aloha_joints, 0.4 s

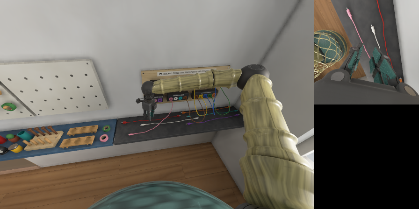R joints 104 34 73 114 -85 -74 23, 653 -20 888, 4 5 -100, 82 -57 0, 30. Torso joints 575. Base. Camera 134 -11 1433, 76 -10 -65, -13 -99 0
[1.812, 0.592, 1.279, 1.996, -1.480, -1.291, 0.409, 0.26, 0.575, 0.000, 0.000, 0.000]

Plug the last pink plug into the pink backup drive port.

[1.744, 0.466, 1.259, 1.947, -1.518, -1.256, 0.184, 0.31, 0.576, 0.000, 0.000, 0.000]
